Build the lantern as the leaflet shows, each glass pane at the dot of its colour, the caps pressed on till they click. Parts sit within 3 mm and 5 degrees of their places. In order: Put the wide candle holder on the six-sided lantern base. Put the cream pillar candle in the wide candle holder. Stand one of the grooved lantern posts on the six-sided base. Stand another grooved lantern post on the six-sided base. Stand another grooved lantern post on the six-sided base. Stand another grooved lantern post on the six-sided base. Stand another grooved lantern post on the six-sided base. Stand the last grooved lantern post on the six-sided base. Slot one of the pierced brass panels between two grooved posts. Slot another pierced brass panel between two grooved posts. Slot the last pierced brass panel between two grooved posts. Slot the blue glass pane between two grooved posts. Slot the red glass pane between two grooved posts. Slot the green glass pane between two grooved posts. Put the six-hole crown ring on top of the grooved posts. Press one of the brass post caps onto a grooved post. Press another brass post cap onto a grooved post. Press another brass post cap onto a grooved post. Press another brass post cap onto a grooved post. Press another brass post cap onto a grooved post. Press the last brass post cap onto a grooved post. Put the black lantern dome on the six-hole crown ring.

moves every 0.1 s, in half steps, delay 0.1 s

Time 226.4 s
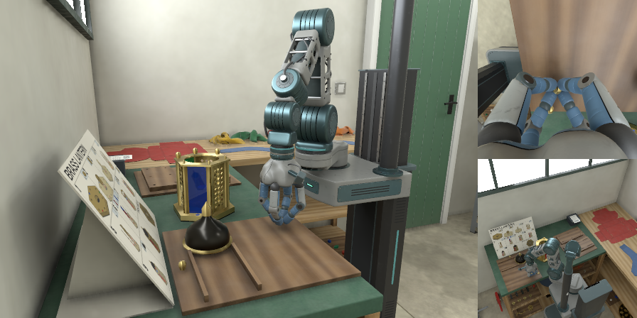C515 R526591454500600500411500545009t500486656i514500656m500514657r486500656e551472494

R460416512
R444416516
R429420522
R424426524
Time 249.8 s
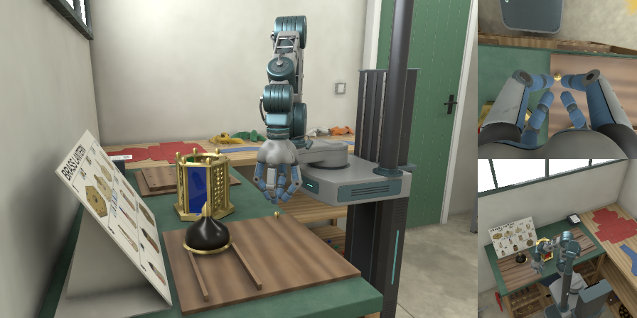C515 R525583469500600500461500408024t500479658i521500657m500521658r478500657e540471523

R500538500e483500471
R500550500e476502458
R499546502499500502500e480504459
R500534500e487506470
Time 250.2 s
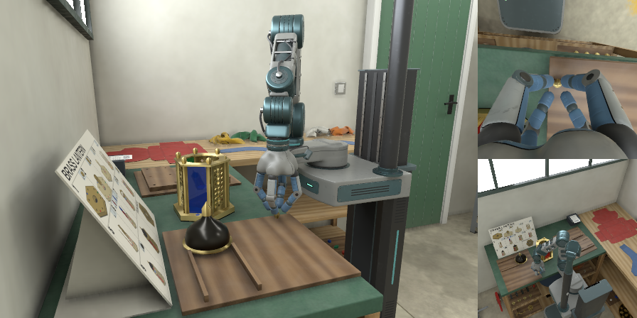C515 R525591469500600500462500408024t500479658i521500657m500521658r478500657e537472517

R500518500
R499506502
hold
Rt500503500i498500500m500497500r502500500
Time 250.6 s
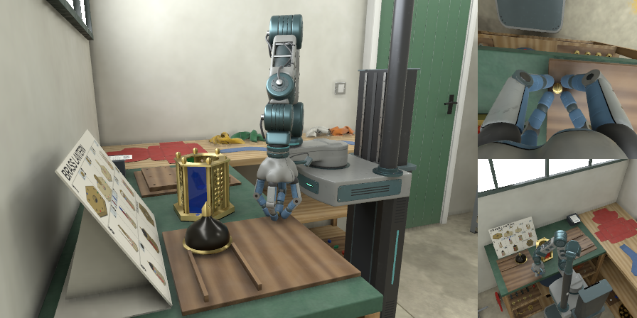C515 R525594469499600500462500408024t500479658i521500657m500521658r478500657e535472512

Rt500505500i496500500m500495500r505500500
Rt500506500i496500500m500495500
Rt500505500i496500500m500495500r505500500
Ri496500500m500496500r505500500
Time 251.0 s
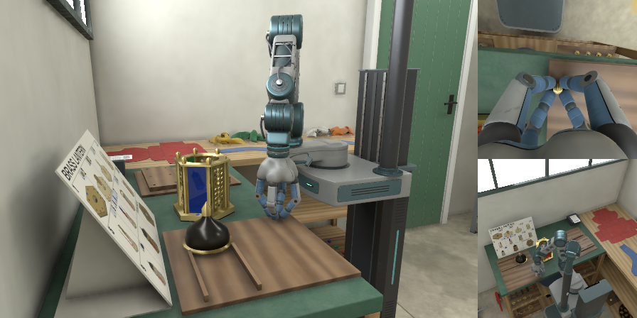C515 R525594469499600500462500408014t500484658i517500657m500517658r483500657e535472513

Rt500504498i495500498m500494497r505500498
Rt500510494i488500493m500486492r512500493
Rt500512493i483500490m500481489r516500490
Rt500510494i486500492m500484491r514500492
Rt500511494i485500491m500482489r516500491
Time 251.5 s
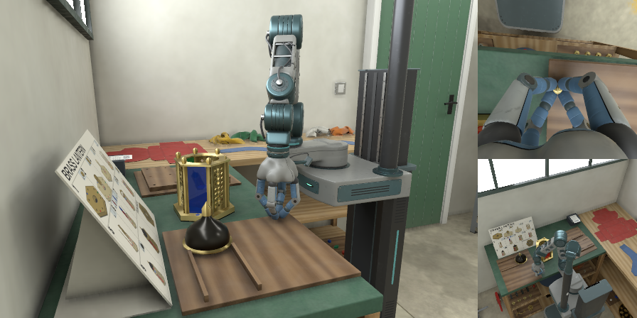C515 R525594469499600500462500408010t500486657i515500656m500515657r486500656e535472513

Rt500512494i482500490m500480488r518500490
Rt500513493i481500489m500478487r519500488
R500492500
R500478500
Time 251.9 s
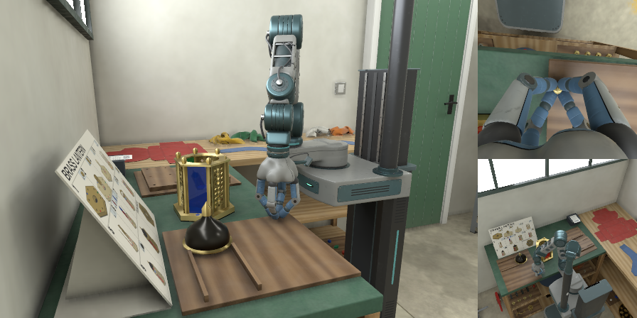C515 R525594469499600500462500408009t500486656i514500656m500514657r486500656e535472513

R496452501e496498549
R492428504e492498573
R481410512
R471402517501498498500
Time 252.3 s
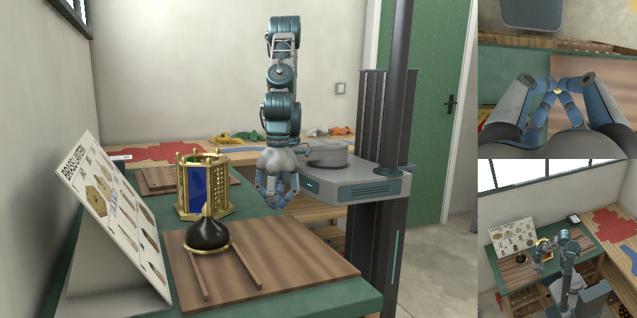C515 R524585470499600500462499408009t500486656i514500656m500514657r487500656e535472522

R457404521
R446410528
R434418532
R427426534
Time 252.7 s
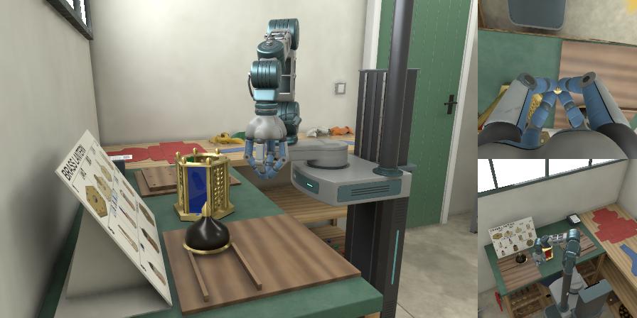C515 R516565474500600499463499407009t500486656i514500656m500514657r487500656e537471538

R419440538
R414456540
R421476538
R434492532
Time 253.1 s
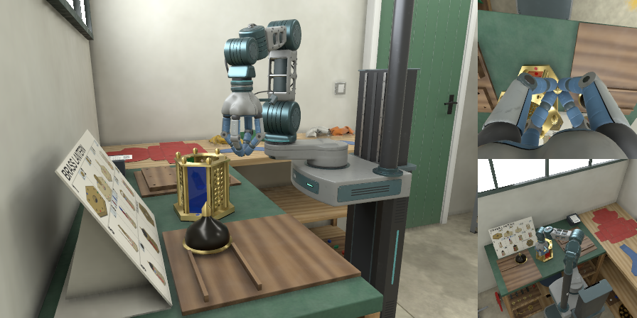C515 R500552482500600500463500407009t500486656i514500656m500514657r487500656e537471542

R457504521
R480512510
R495510502
hold
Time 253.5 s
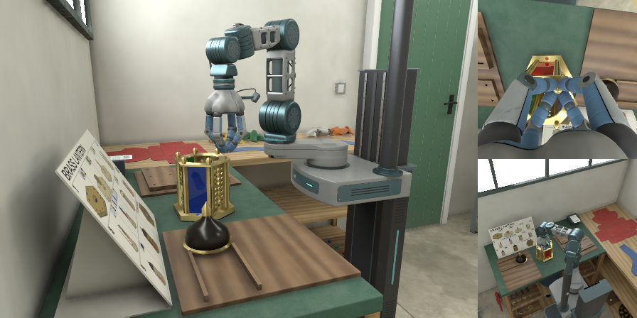C515 R490552487500600500463500407009t500486656i514500656m500514657r487500656e535471541

R500502500
hold
hold
hold
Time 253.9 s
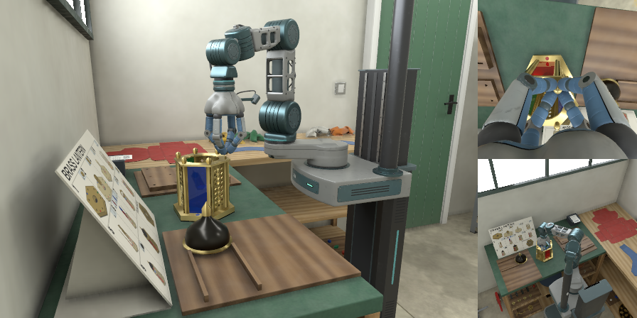C515 R490553487500600500463500407009t500486656i514500656m500514657r487500656e535471541

R500502500
R500506500i481500488m500478486
R500510500
R499512502
R499512502
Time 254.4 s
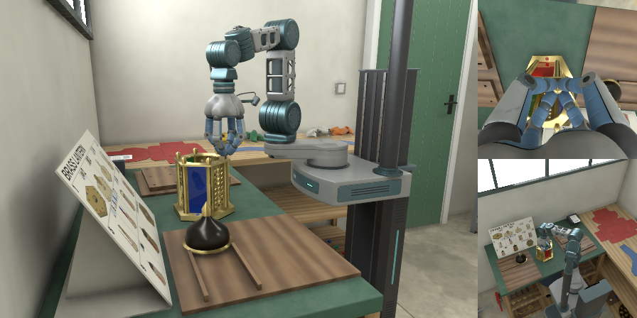C515 R490554487500600500463500407009t500486656i514500656m500514657r487500656e534471541

R500510500
R500510500
R500512500
R500514500
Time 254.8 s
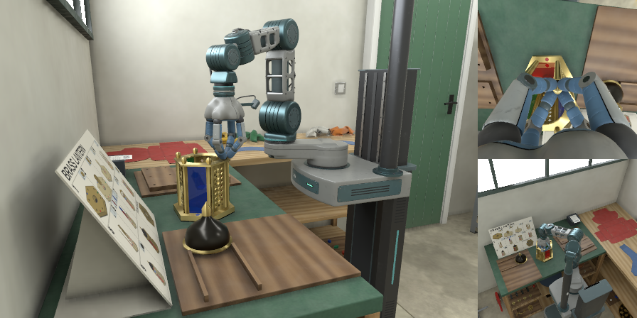C515 R490556487500600500463500407009t500486656i514500656m500514657r486500656e534471540

R500518500
R500520500
R498500499500500500500t500514492i480500489m500478487r520500488
hold
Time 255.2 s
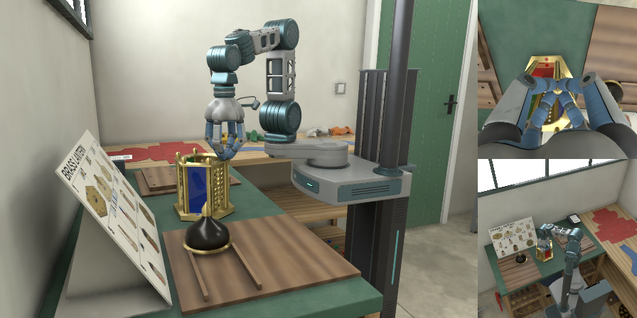C515 R490557487499600500463500407009t500486656i514500655m500514656r486500656e534471540

hold
hold
hold
hold
R500500500
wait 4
Rt500508496i489500494m500487493r511500494
Rt500501500i499500500m500499500r501500500
Rt500498500i502500500m500502500r498500500
Rt500497500i503500500m500503500r497500500
hold
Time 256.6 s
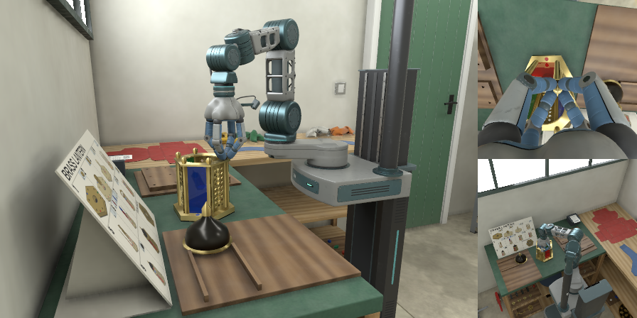C515 R490556487500600500463500407013t500484657i516500656m500517657r484500656e534471540

hold
Rt500499500i501500500
Ri500500499
R500494500m500501500
R500484500t500498500i501500500m500502500r498500500
R501474498t500493501i507500502m500507501r493500501
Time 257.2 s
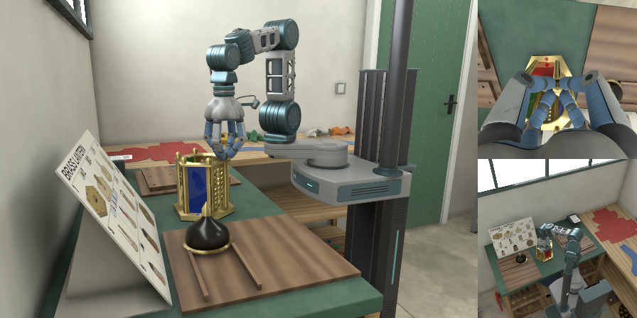C515 R490555487500600500463500407017t500482657i518500655m500518657r483500656e534471540

R499468491500498500500t500493501i508500502r492500501
R495468471499492502500m500505500
R491468442499484504500t500498500m500503500
R487476415498478506500t500499500
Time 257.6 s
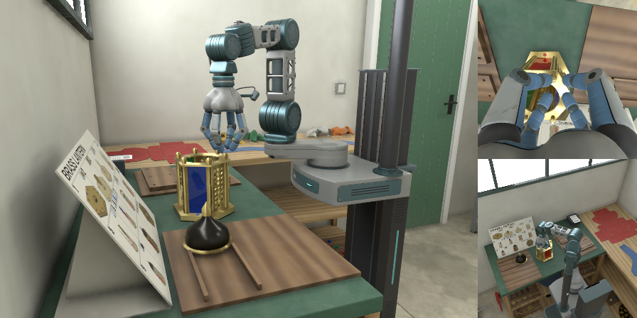C515 R489549483499600499466499406031t500475658i525500657m500525657r475500657e534471540

R482490399495476509500
R482506392492474510500
R482522392492474512500
R484536395490476511500
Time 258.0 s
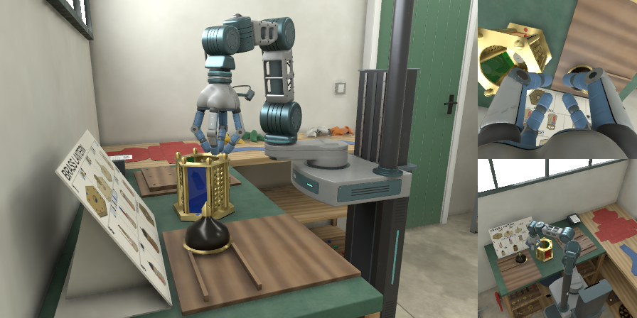C515 R485548461494600495484494401033t500474658i526500657m500526658r475500657e529472526

R484548399490480509500
R486554406493482508500
R487558415494486506500
R489554433496490505500
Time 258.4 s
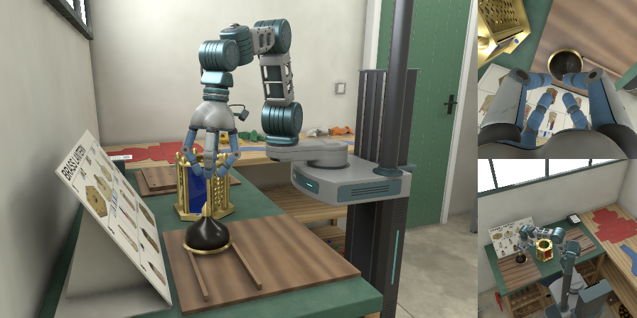C515 R482559438489599489500489401033t500474658i526500657m500526658r475500657e523477506

R493540459497494503500
R496524480
R498510493
hold
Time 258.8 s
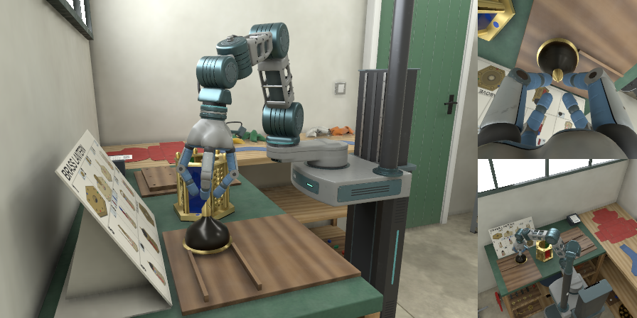C515 R481565432488598488503488401033t500474658i526500657m500526658r475500657e522480501

hold
hold
R500510500501498498500
R502524501
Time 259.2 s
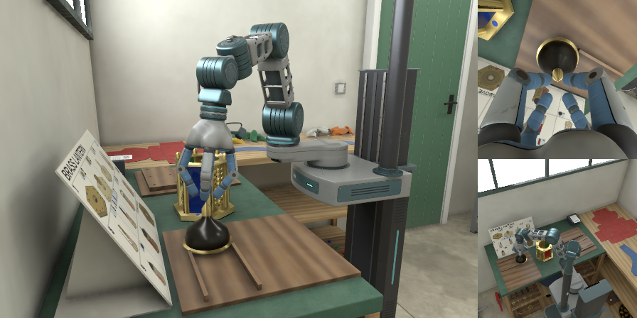C515 R481565432488598487503487401033t500474658i526500657m500526658r475500657e522480501

R499538502
R499546502
R500540500
R500526500
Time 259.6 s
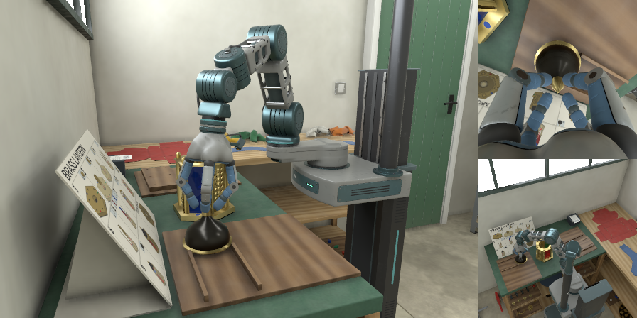C515 R480574432489599487504488401033t500474658i526500657m500526658r475500657e520481499

R502512501
hold
R500500500
Rt500506500i494500500m500494500r505500500
Rt500503499i497500499m500497499r502500499
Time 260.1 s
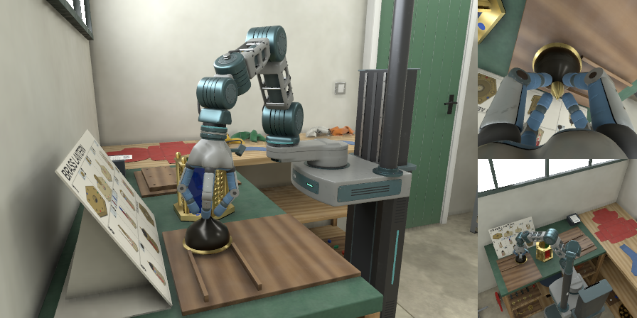C515 R481576432489599487504488401033t500474658i526500657m500526658r475500657e520482498

Rt500508497i488500495m500487495r512500495
Rt500505500i495500500m500495500r504500500
Rt500503501i498500501
Rt500501499i497500499m500496498r503500499
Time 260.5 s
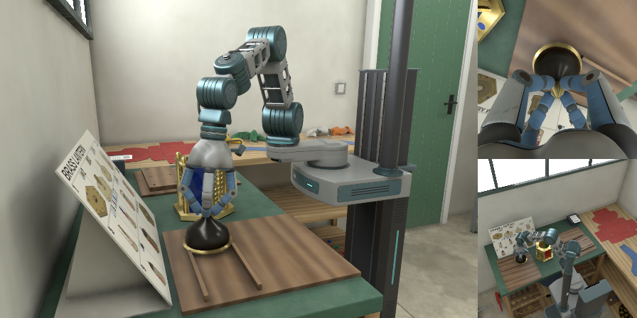C515 R481576432489599487504488401019t500481657i519500656m500519657r480500656e520482498

Rt500508494i485500491m500484490r515500491
Rt500515490i475500484m500474483r525500484
Rt500515491
Rt500514492
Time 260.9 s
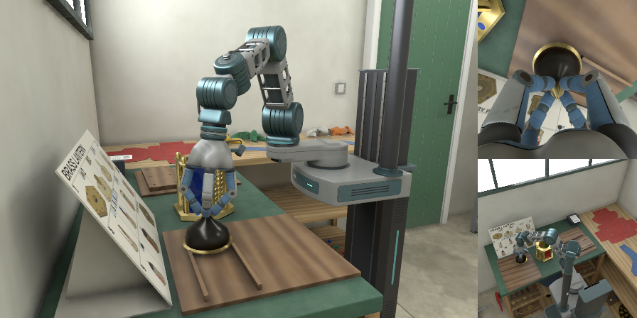C515 R481576432489599487504488401016t500482655i517500655m500518656r482500655e519482498

hold
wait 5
R500484500
R499468502500498500500
R499440504500496500500
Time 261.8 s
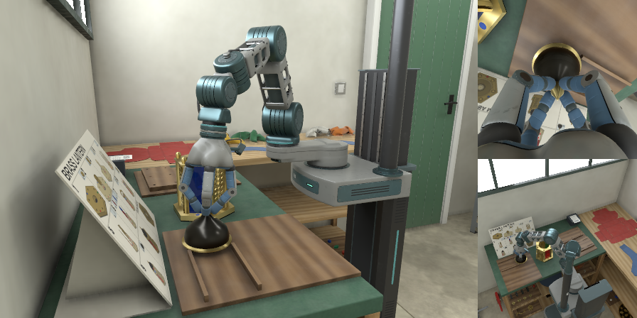C515 R481574432489599487504488401016t500483655i517500655m500517656r482500655e520482498

R500418506500496500500
R501400511500494500500
R500394519503490499500
R496394530503490499500
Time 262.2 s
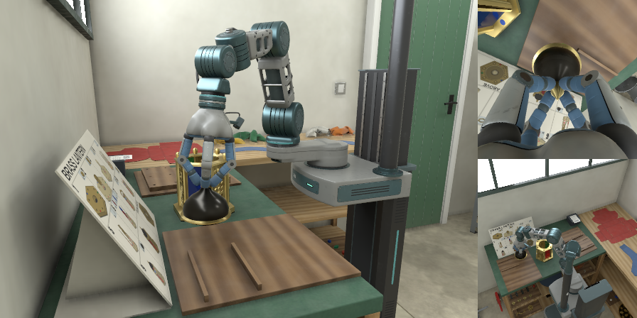C515 R481557434489599487508488401016t500483655i517500655m500517656r482500655e522478503

R496398543503490499500
R494408561503492499500
R491420575503494499500
R489434587
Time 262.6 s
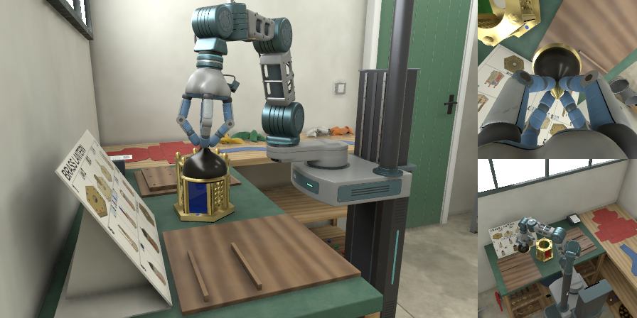C515 R479534446491599487515489402016t500483655i517500655m500517655r482500655e526474514

R487448597503500497500
R487466605503502497500
R484480609503506499500t500513493i476500485e510494575
R483494610503508499500
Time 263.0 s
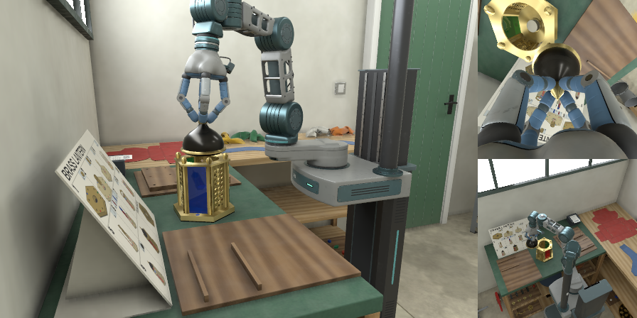C515 R477527465491599488514490402016t500483655i517500655m500517655r482500655e528472525

R482502608501510498500
R484514590501512498500
R488520570501512498500
R493522540
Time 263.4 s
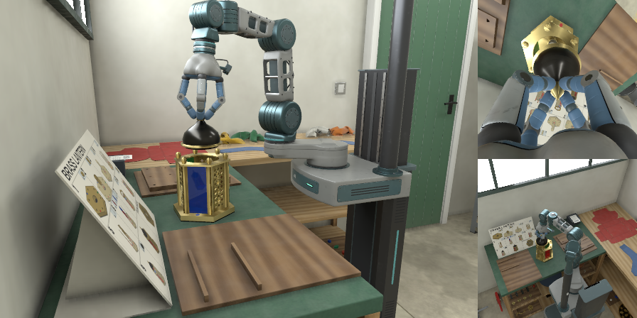C515 R473529486491599489506490401016t500483655i517500655m500517655r482500655e531472540

R496520518
R499512504502502501500
hold
hold
